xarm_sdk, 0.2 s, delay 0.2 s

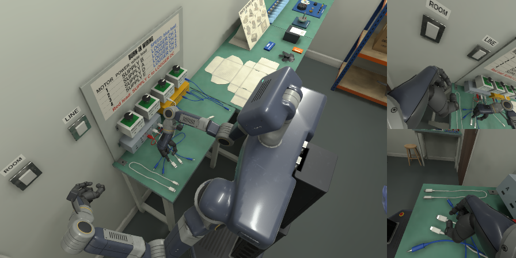R 446 -64 47, -48 7 -87, 33 94 -11, 8, tips 19 34 110, 15 72 129, 6 44 74, -10 40 66, -22 39 60. L 496 314 371, 8 -87 -48, -94 -23 26, 11, tips 17 -28 106, 17 -66 108, 7 -43 74, -10 -40 66, -21 -39 60. Base. Camera 30 464 1216, 28 -51 -81, -86 -51 2
right.set_servo_cartesian([445.6, -63.6, 46.8, -173.1, -28.4, 157.2])
right.set_gripper_position(74)
right.move_thumb(18.9, 34.5, 110.5)
right.move_index(15.3, 71.8, 128.9)
right.move_middle(6.4, 43.8, 74.4)
right.move_ring(-9.7, 39.9, 66.2)
right.move_little(-22.2, 38.7, 59.9)
left.set_servo_cartesian([495.9, 314.2, 371.0, 152.1, -56.9, -52.1])
left.set_gripper_position(98)
left.move_thumb(17.4, -28.2, 106.2)
left.move_index(17.4, -65.7, 107.6)
left.move_middle(6.7, -42.9, 74.0)
left.move_ring(-9.9, -40.3, 65.8)
left.move_little(-21.3, -38.8, 59.7)
base.move(0.0, 0.0, 0.0)

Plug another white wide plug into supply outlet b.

right.set_servo_cartesian([445.5, -63.6, 46.9, -173.1, -28.4, 157.2])
right.set_gripper_position(640)
right.move_thumb(14.8, -12.7, 122.8)
right.move_index(15.3, 105.8, 123.9)
right.move_middle(6.3, 43.5, 75.1)
right.move_ring(-9.8, 40.0, 66.2)
right.move_little(-21.8, 38.9, 60.6)
left.set_servo_cartesian([495.7, 314.2, 371.1, 152.1, -56.9, -52.1])
left.move_thumb(17.2, -27.9, 106.2)
left.move_index(17.3, -65.5, 107.6)
left.move_middle(6.6, -42.9, 74.2)
left.move_ring(-10.0, -40.2, 65.7)
left.move_little(-21.0, -38.8, 59.8)
base.move(0.0, -0.2, 0.0)
